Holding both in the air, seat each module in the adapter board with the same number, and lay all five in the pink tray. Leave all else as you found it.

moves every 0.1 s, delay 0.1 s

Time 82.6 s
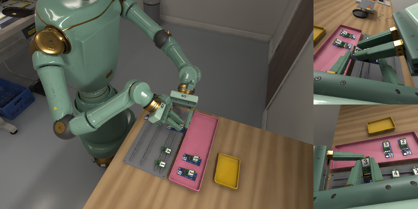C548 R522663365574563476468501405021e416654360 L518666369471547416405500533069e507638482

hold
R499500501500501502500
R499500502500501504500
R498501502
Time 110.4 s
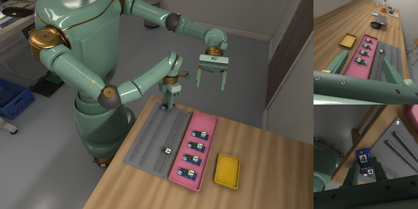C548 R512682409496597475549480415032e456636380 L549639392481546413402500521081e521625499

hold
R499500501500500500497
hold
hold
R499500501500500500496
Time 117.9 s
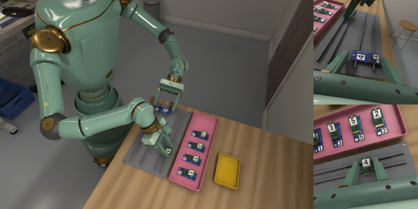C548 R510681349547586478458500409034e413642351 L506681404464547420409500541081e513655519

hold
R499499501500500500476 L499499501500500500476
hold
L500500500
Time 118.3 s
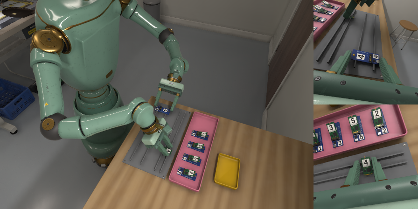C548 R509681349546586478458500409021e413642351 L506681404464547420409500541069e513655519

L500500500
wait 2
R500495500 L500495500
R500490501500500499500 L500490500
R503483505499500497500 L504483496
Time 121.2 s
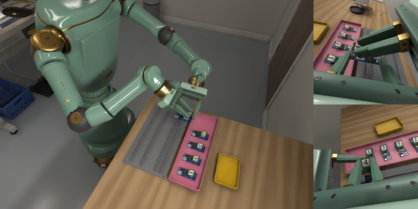C548 R531660378571562467458501409021e431645361 L526666382463547420409500542069e512637489

R499506501499500500500
R499505500499500500500
R500503500499500500500
hold
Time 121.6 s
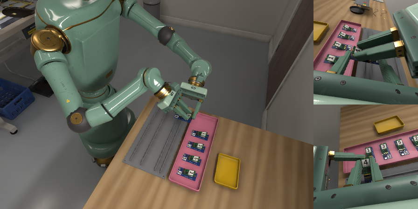C548 R530662378571562466458499409021e430646361 L526666382463547420409500542069e512637489

hold
R499500501
hold
hold
hold
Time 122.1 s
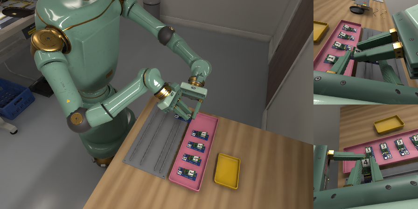C548 R530662378571562466458499409021e430646361 L526666382462547420409500542069e512637489

hold
R500498500
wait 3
R499500501500500502500
R498501501500500503500
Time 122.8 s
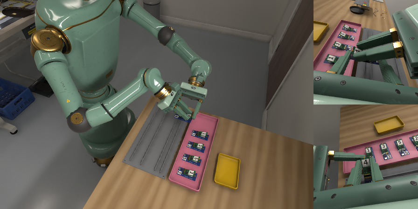C548 R531662378571562466458499409021e431646361 L526666382463547420409500542069e512637489

R497501501
R497501502500501501500
R496501502
R495502503500501500500 L500499500
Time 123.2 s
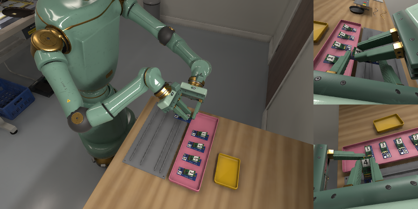C548 R530663378569564466457498410021e431646362 L526666382462547420410500543069e512637489

R494502503501501500500
R494503503501501501500
R494503504
R494503504
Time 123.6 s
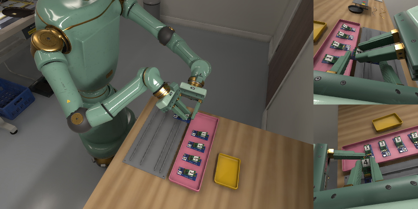C548 R529663378569563465455499410021e430647362 L525667382461547421410499544069e512637488

R494503504501500501500
R494503504
R495503504
hold
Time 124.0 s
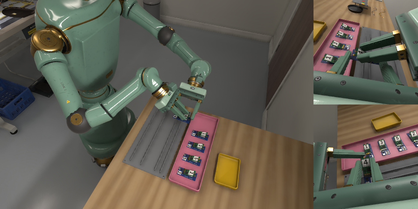C548 R527664379569563465455499411021e430647362 L525667382461547421410499544069e512637488

hold
R499501503
R501499502500499502500
R502498501500498502500 L503497499499498500500
R502497500
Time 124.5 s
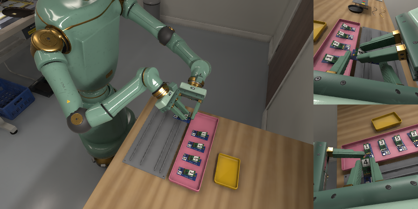C548 R528663379569564465456498410021e431646362 L526666382462547420410500543069e512637489

R502497500500499500500
L500499500
R501498500
hold
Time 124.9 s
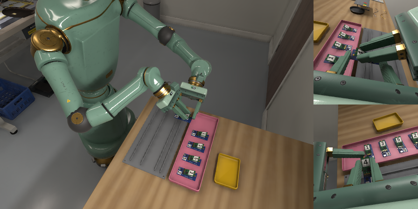C548 R529663378569564466457498410021e431646362 L527666382463546420409500542069e512637489

hold
L498500500500501500512
hold
hold
L500499501
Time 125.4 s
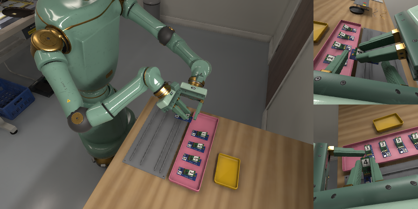C548 R529663378569564466457498410021e431646362 L526666382462546420410500543081e512637488

hold
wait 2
L502499504
R501499501 L504499509
R507500502500499500500 L507498517
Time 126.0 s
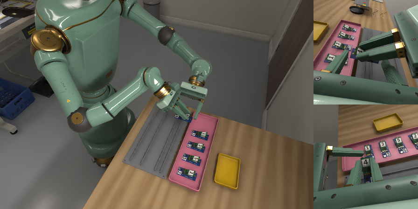C548 R530663378569564466457498410021e431646362 L528666384462546420410500543081e513637490

R515502503 L511496525
R528506504501499501500 L517491534
R538510506 L521486540500500500500
R541514507501499500500 L522483543
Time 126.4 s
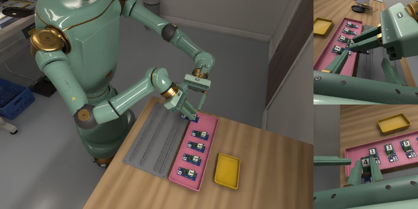C548 R541666380568566468458498409021e439645367 L534663397463547420409500542081e518638503

R538517506502499500500 L521481542
R525517503 L515484531
R512514502501499499500 L510489520
R503508501 L504494509
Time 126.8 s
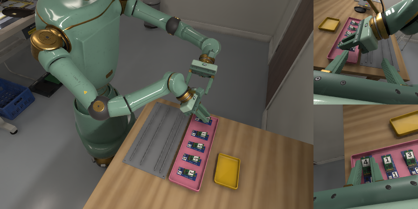C548 R552673381569566470460500409021e447644374 L542656411463546420409500542081e522636514

R500503500500499500500
hold
hold
R500504500
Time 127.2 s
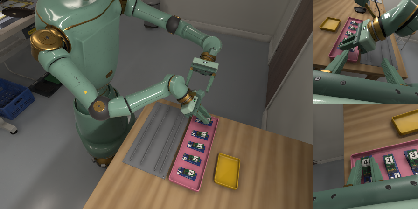C548 R553674381569566470460500408021e447644374 L542656411462546420410500543081e523636515

R500509500
R500510501
R500508501
R500505500
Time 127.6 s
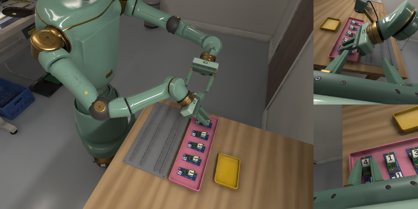C548 R553678381569566470460500408021e446646375 L542656411462546420410500543081e523636515

R500503500500500500512
hold
hold
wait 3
R499495500
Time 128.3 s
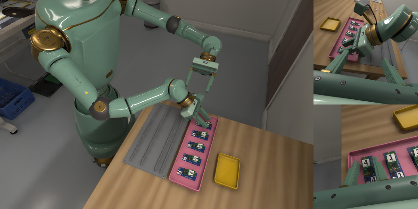C548 R553679381569566470460500408033e447646375 L542656411462546420410500543081e523636515

R499490500
R498484500
R495479499
R489473499
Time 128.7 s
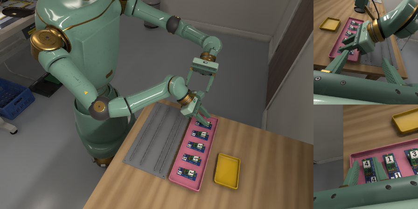C548 R552673381569566470460500408033e446644373 L542656411462546420410500543081e523636515

R483469498
R479468496
R478471496
R482478497
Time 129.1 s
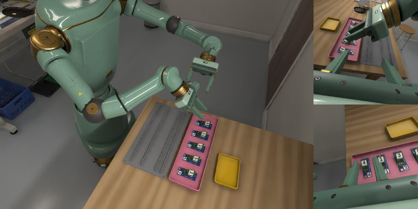C548 R544660380569566470460500408033e442641367 L542656411462546420410500543081e523636515

R487486498
R493494499
R498498500
hold
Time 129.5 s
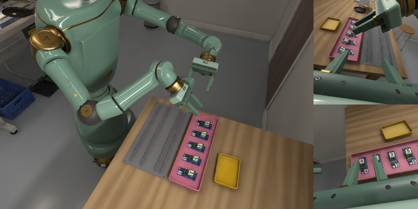C548 R540656379569566470460500408033e440640365 L542656411462546420410500543081e523636515

hold
hold
hold
hold
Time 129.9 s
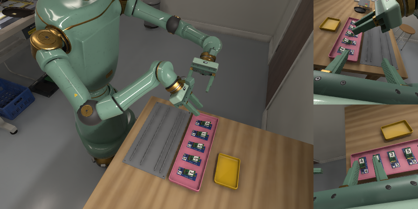C548 R541656379569566470460500408033e440640365 L542656411462546420410500543081e523636515

hold
hold
hold
hold
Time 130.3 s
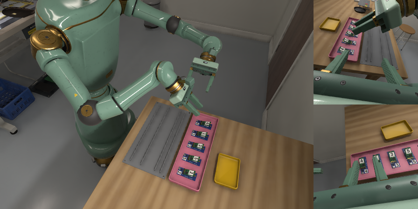C548 R541656379569566470460500408033e440640365 L542656411462546420410500543081e523636515

done
